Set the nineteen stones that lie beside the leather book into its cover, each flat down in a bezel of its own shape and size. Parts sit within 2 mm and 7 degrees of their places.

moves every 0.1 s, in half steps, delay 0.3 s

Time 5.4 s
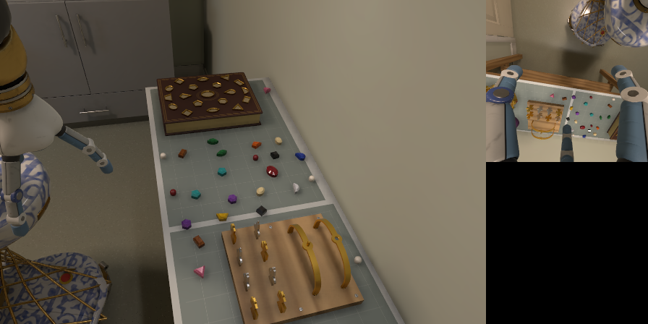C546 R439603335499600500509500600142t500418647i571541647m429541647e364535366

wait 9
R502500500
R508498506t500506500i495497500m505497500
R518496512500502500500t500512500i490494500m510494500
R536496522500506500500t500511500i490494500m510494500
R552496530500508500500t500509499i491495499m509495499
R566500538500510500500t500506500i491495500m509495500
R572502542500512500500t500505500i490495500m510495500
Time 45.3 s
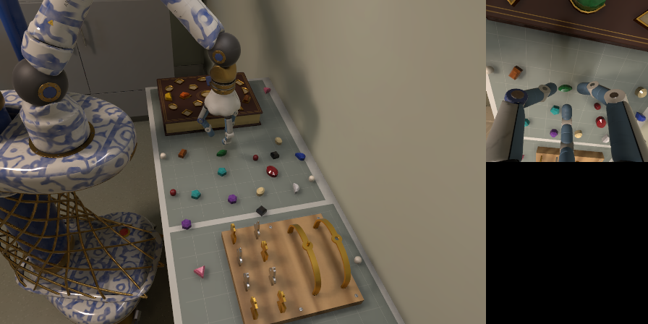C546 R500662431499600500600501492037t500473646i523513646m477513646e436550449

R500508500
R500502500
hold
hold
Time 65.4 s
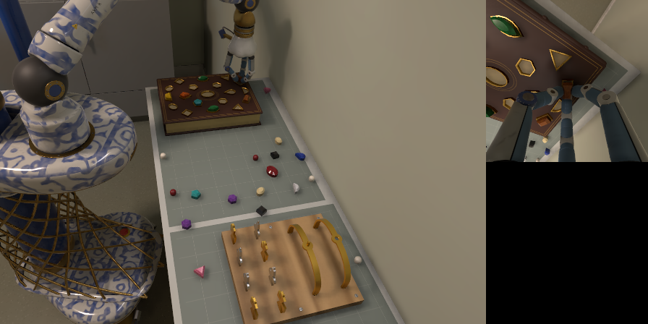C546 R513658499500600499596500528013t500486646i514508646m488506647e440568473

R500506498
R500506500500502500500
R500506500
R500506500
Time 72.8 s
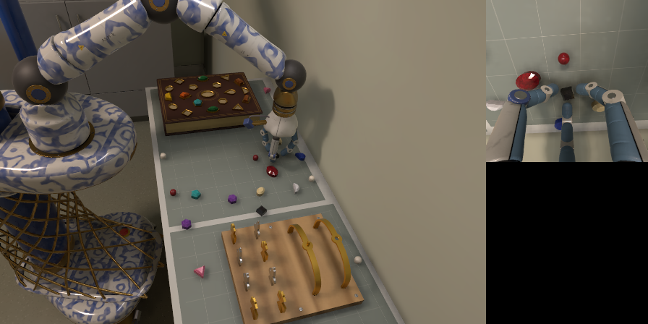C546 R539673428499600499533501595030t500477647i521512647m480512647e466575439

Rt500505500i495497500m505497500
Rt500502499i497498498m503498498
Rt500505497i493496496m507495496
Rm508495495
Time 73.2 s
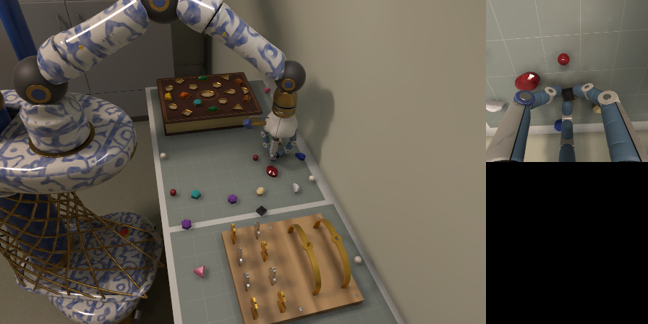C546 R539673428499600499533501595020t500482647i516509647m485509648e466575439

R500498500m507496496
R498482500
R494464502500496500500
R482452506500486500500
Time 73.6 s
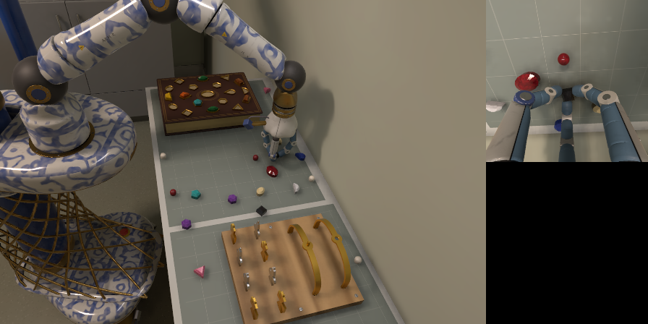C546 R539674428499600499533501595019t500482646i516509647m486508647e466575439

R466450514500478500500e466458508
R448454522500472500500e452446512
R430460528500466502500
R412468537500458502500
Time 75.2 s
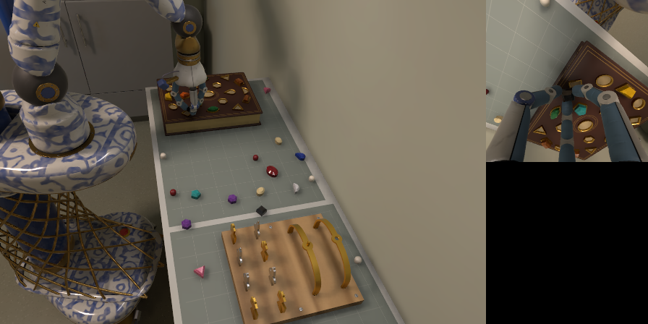C546 R476656455501600499470501595019t500482646i516509647m486508646e419539436

hold
hold
R502502500m505496498
R502506500500498502500
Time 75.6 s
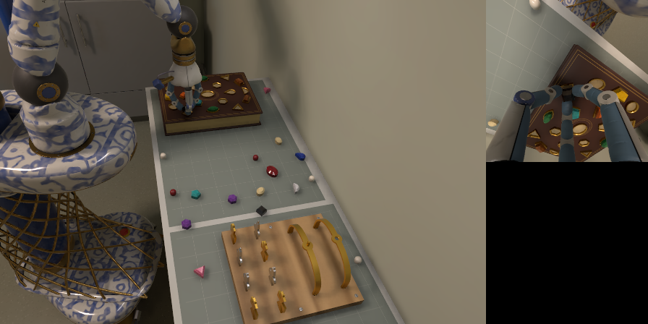C546 R473657456500600499470501595019t500482646i516509647m486508646e418538436

R500508500
R500508500
R500508500e500502510
R500508500
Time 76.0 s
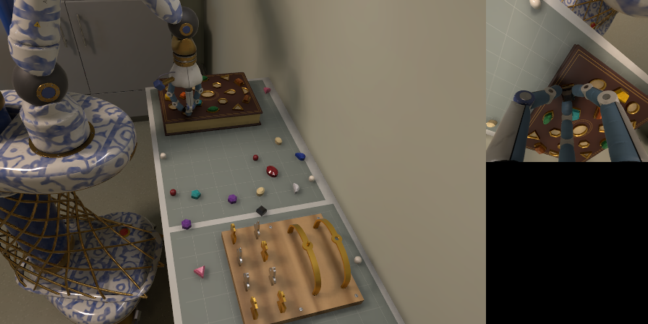C546 R474658455499600499469501595019t500482646i516508647m486508647e419539436

R498506500
R500506500
hold
hold
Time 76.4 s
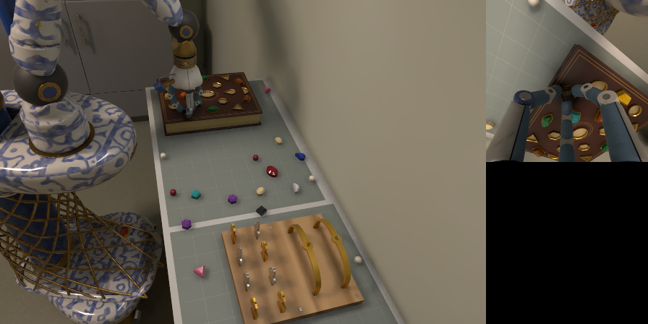C546 R474660456499600499469500595019t500482647i515508646m486508647e419539438

Rt500505498i496498499m504497498
R500502500t500502499i499499499m502499499
R500500500500500500500t500499500i501500500m499500500
Rt500499500i501501500m499501500
R500496500t500498500i502501500m498501500
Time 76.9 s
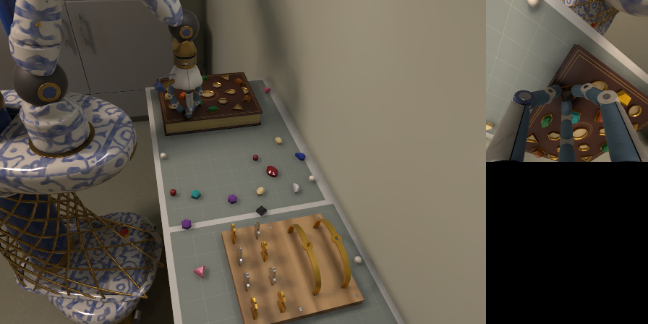C546 R473660456499600499469500595019t500482647i515508646m485508647e419539438

R502492498t500498500i502501500m498501500
R506480498t500495500i505503500m494504500
R518470496t500492500i507505501m491505500
R548470492500498500500m493505500
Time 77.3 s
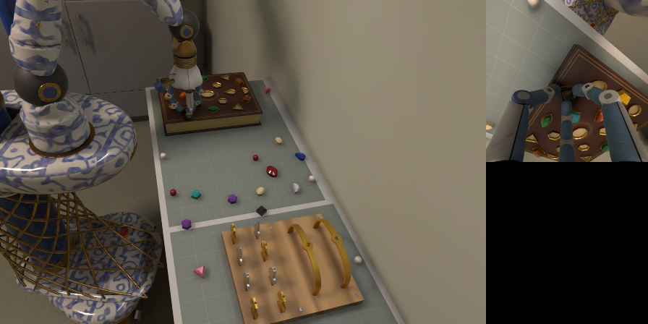C546 R474659456499600499469500595023t500479647i517509646m484509647e419539438

R582478487
R608490483500496500500
R618496479i501501500
R622500477500496498500
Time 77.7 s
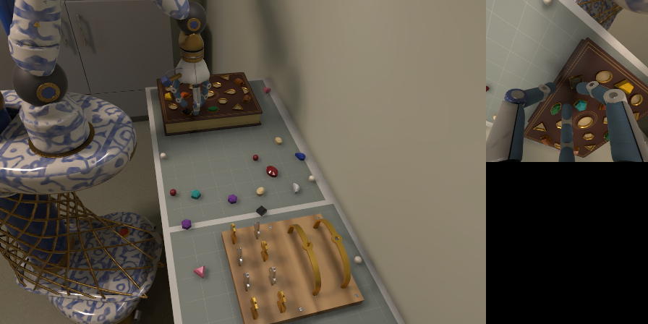C546 R481654454499600499468500595039t500472647i523513646m476514647e419539437

R624506479500496498500
R624512479500496498500e588560513
R622516479e586568509
R610520481500496496500e580570501
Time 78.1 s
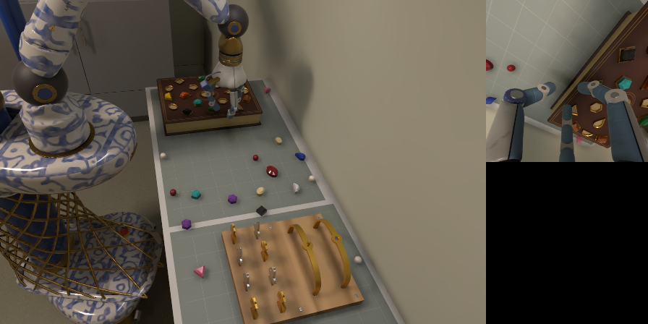C546 R506653450498600499466500594041t500471647i525514647m475515647e435547441

R596528483e570570494
R580536485502498496500e562568492
R564544490
R542544494500498498500
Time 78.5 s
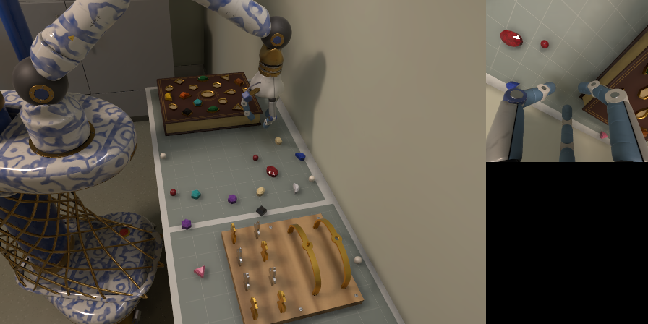C546 R531657446498600499463500593041t500471647i525514647m475515647e454561443

R522538498500498498500
R508526498
R502514500
hold
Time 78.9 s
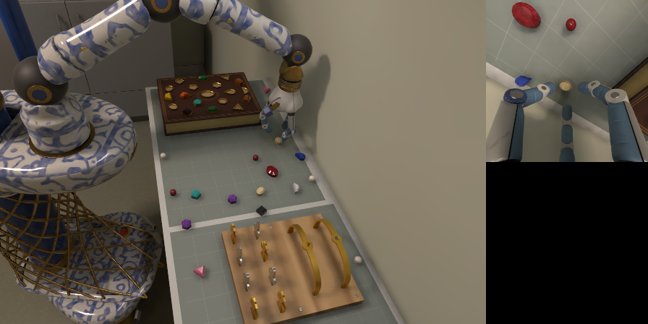C546 R542666444498600499462500592041t500471647i525514647m475515647e466575441

hold
hold
R498512500t500503500i498499500m503498500
R498524500500502500500t500506500i496498500m505497500
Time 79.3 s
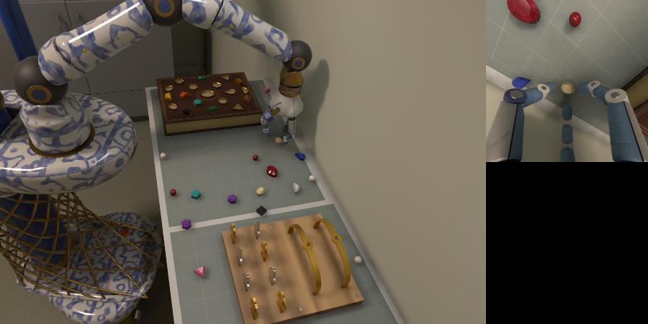C546 R543668444499600499462500592041t500471647i525514647m475515647e467577441

R500524498i496498500
R500520498t500506500i496498500m505497500
Rt500506500i496498500m505497500
Rt500506500i496498500m505497500
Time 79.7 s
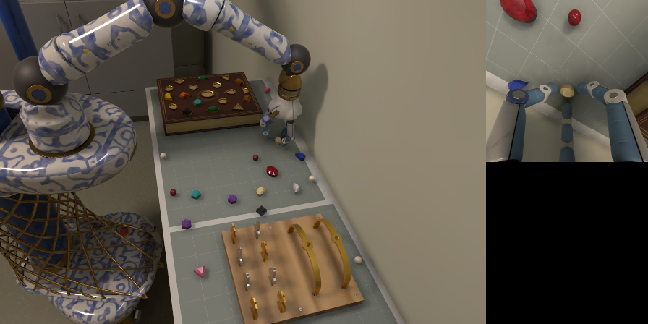C546 R543672444499600499463500593035t500475647i523513647m478513647e468578441

R500500502t500506500i496497500m505497500
Rt500506500i496497500m505497500
R500500500t500506500i496497500m505497500
Rt500502499i497499499m503498498
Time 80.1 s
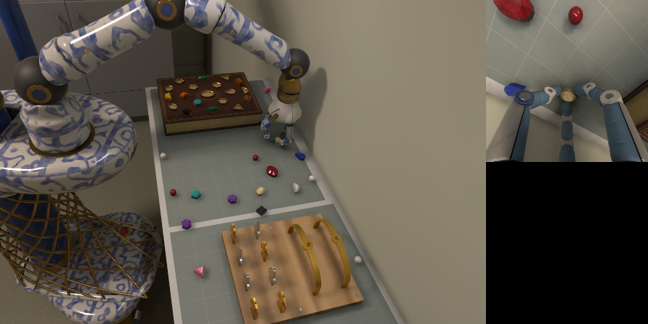C546 R543674444499600499463500593022t500482647i518511647m484510647e468579441

Rt500505497i493496496m508495495
Rt500505496i492496495
R500496500i493496496
R498482500
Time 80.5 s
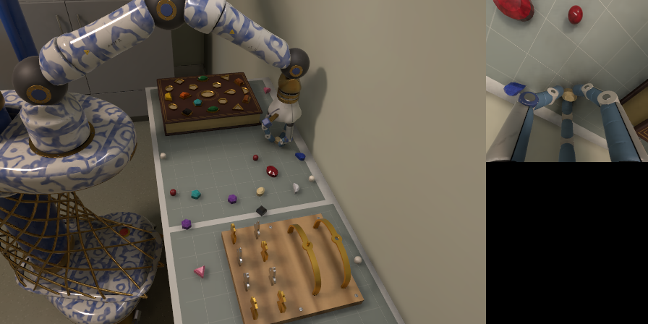C546 R543674444499600499463500593018t500485647i516509647m486508648e468579441

R496464500500498500500
R484450504500496500500
R468444508500494500500
R448446510500492500500
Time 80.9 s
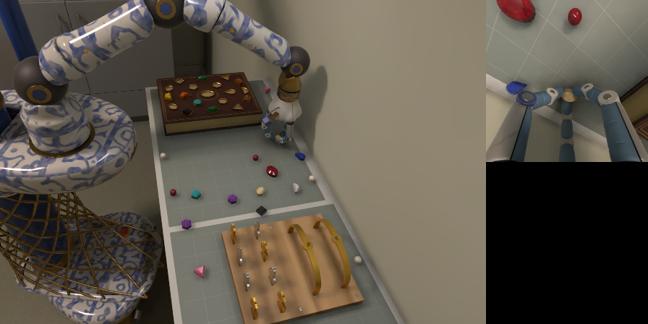C546 R543671444499600499463500593017t500485646i516509646m486508647e468578441

R432454514500490500500
R412462521500488502500e432430510
R396466523500486502500
R384474525500486502500
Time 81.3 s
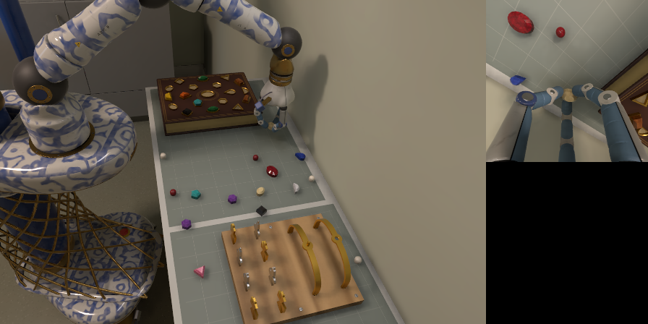C546 R534660445500600500458500591017t500485646i516509646m486508647e461568441

R376480525498484502500
R374488527498486502500
R372492529500488502500
R372496529
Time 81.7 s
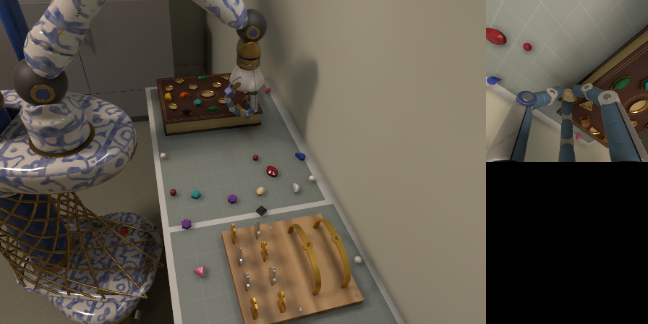C546 R512654451500600500449500586017t500485646i516509646m486508647e444552442

R372500529
R378506527
R390512525
R420520517
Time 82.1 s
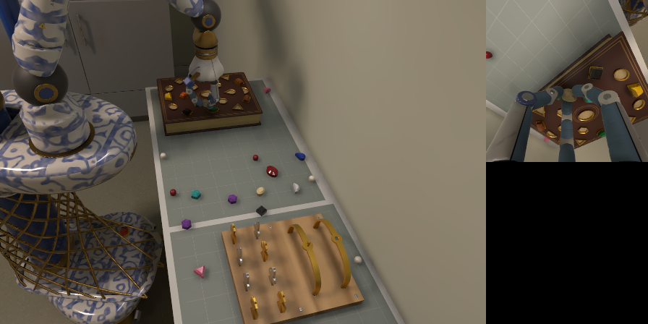C546 R485652457501600500443501582016t500485646i516509646m486508647e425541438

R452522510
R480518506500500504500
R494512502
hold
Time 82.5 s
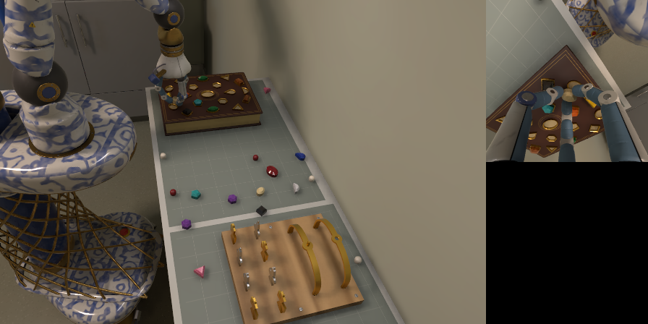C546 R464655461501600500443501582016t500485646i516509646m486508647e412537433

R500502500
hold
R500500500
hold
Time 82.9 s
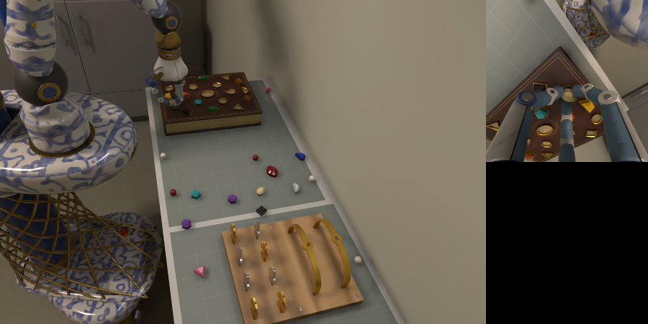C546 R463658462499600500443500582016t500485646i516509646m486508647e413537434

R500504500
R500508500500502500500
R500508500
R500506500
R500506500
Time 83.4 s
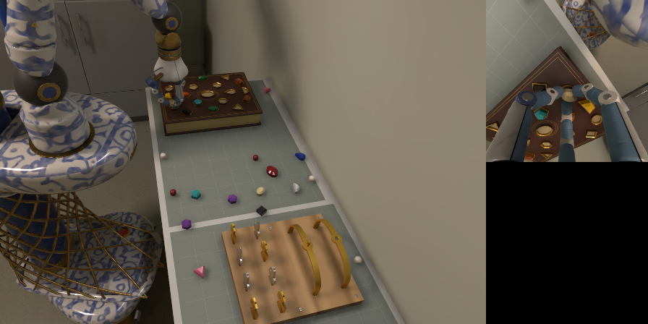C546 R463658462499600500443500582016t500485646i516509646m486508647e413537434

R500506500
R498506500
hold
hold
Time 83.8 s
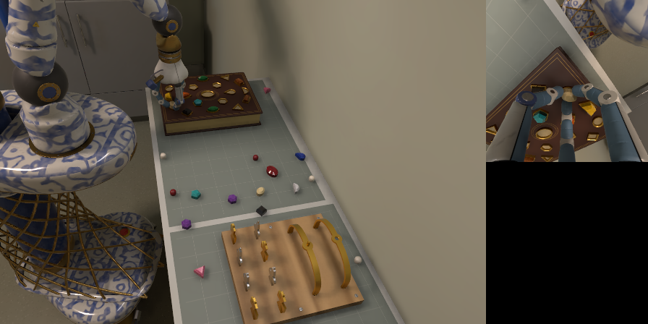C546 R463660462499600500444500583017t500485646i516509646m486508647e414538435

hold
Rt500503499i497499499m504499498
R500500500t500501500i499500500m501500500
Rt500499500i501500500m499500500
Rt500498500i501501500m499501500
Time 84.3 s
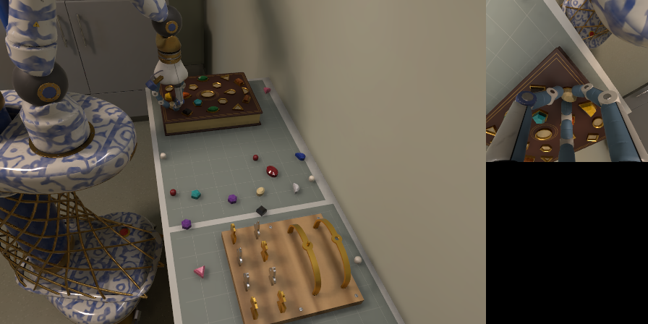C546 R463660462499600500444500583016t500485646i516508646m486507646e415538435

R500498500t500497500i502501500m498501500
R500492498t500497500i502501500m497501500
R502480492t500491500i507504500m492505500
R506470482t500489500i508505500m491506500
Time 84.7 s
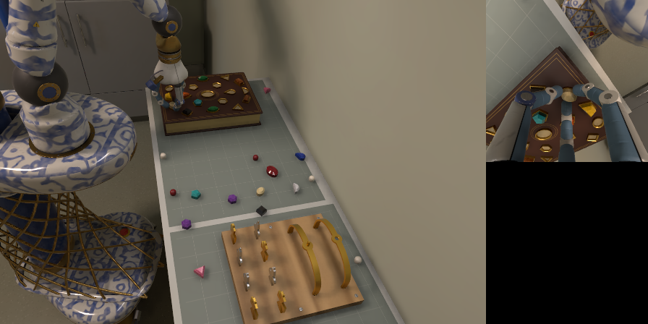C546 R463660462499600500444500583020t500483647i517509646m484508647e415538435

R516472450500504500500i506504500
R527478416500508500500t500496500
R535488392500510500500
R539494382498512500500
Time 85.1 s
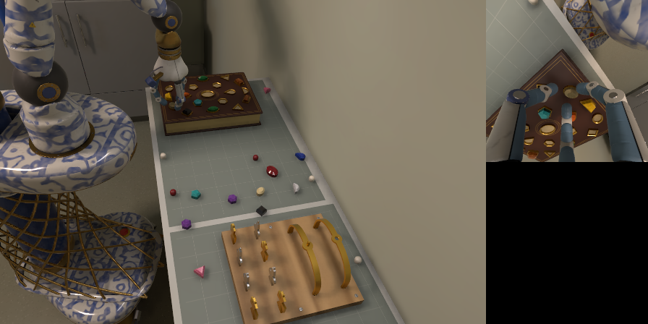C546 R464656459499600500444500583038t500473647i524513646m477513647e412537433

R539500376498512500500
R541504374498512500500
R541508374498512498500e540508498
R539512376498512498500
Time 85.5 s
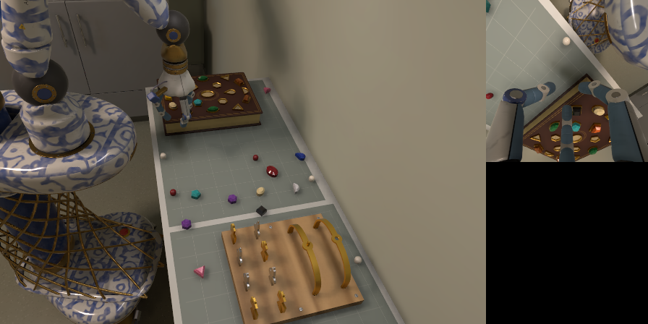C546 R471653436499600500451499587042t500471647i525514646m475515647e411536427

R539518382496510498500
R537526388496510500500
R531534406498510500500
R524540428498508498500
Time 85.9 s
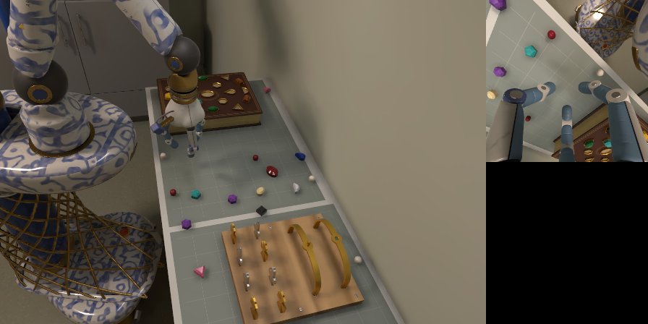C546 R479655409499600501458499591042t500471647i525514646m475515647e419538426

R514542454498506498500
R508538476
R504528490
R502516496
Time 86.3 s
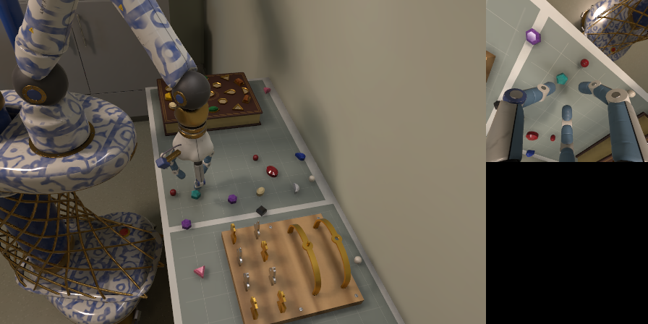C546 R485663391499600500464499593042t500471647i525514646m475515647e433543422

hold
hold
hold
hold
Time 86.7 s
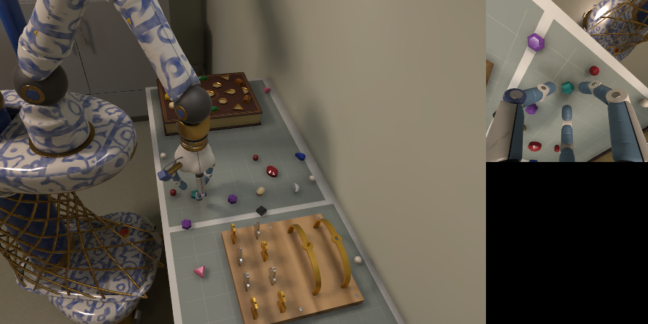C546 R486668389499600500465500594042t500471647i525514646m475515647e439546420

R500512500t500503500i498499500m503498500
R500524500500502500500t500505500i496498500m505497500
R500524500t500505500
R500520500t500505500i496498500m505497500
Rt500505500i496498500m505497500
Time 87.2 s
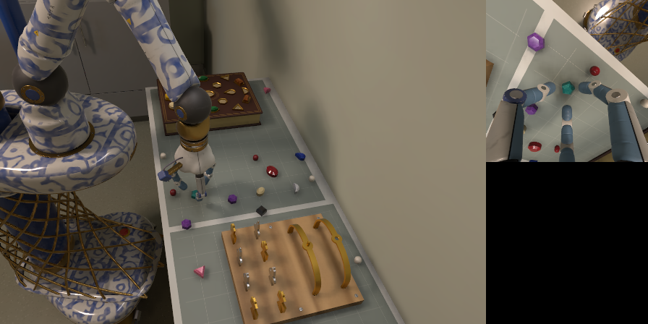C546 R486669389499600500465500594042t500471647i525514646m475514647e440546420

R500504500t500505500i496498500m505497500
Rt500505500i496498500m505497500
Rt500505500i496498500m505497500
Rt500505500i496498500m505497500
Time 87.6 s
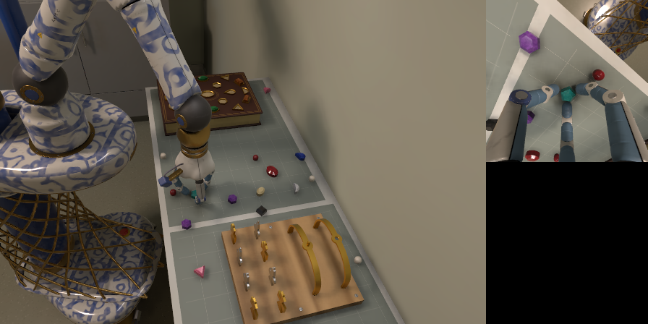C546 R486673389499600500466500594029t500478647i521512646m481511647e443548419

Rt500501500i500499500m501499499
Rt500503498i496497498m505497497
Rt500505497i493496496m508496495
R500496500t500506497
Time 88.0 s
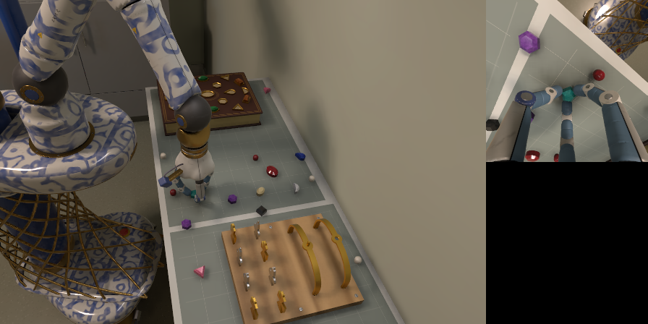C546 R486673389499600500466500594020t500483647i517510647m485508648e442548419

R500480502m507496497e490494512
R500464506t500505498
R498452520
R496446534
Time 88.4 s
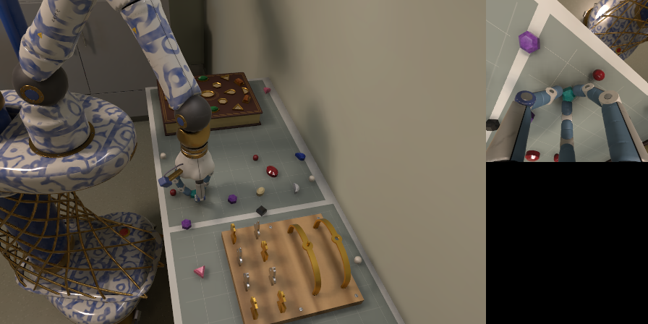C546 R486673389499600500466500594018t500484646i517509646m486508646e442548419

R492450558
R491456578
R489466598
R489474610500502500500
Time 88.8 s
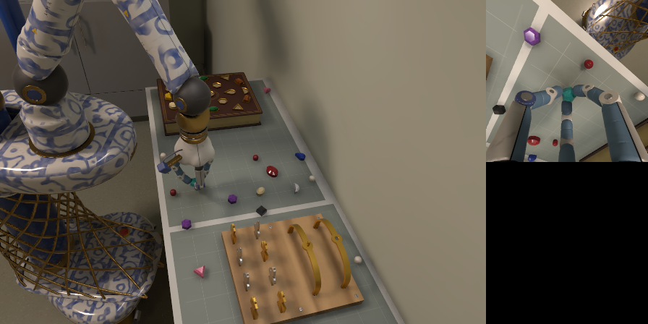C546 R485664393500600500466500594018t500484646i517510646m486508647e435544423

R487482620
R485488626
R485494630502500502500
R487498630
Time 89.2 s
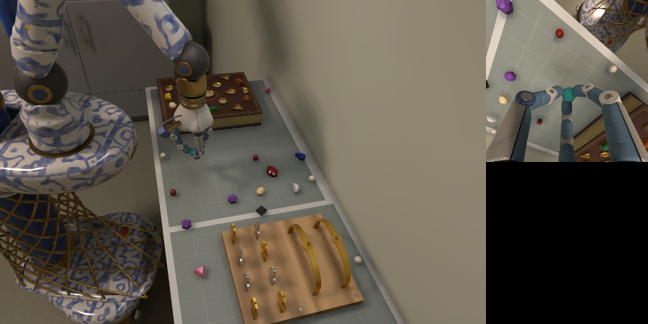C546 R483656413500600499466501594018t500484646i517510646m486508647e424539428

R487498628502502502500e496504538
R485500628e498508544
R485500630
R487502628
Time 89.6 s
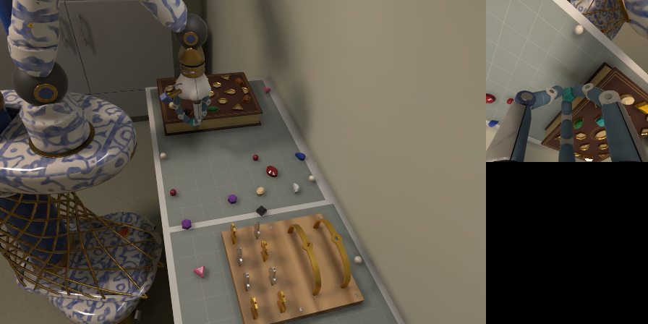C546 R480654440500600499467501594018t500484646i517510646m486508647e419538433

R487502626502502500500
R487504618
R489510590
R494514558m507498497
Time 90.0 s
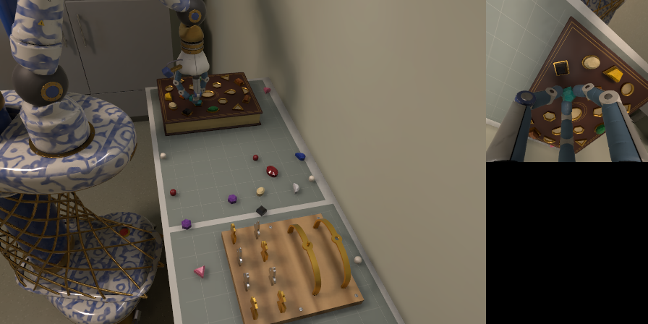C546 R477654468500600498468501595018t500484646i517510646m486508647e419541443

R498514530
R500512510
R500508500
R500502498502500500500
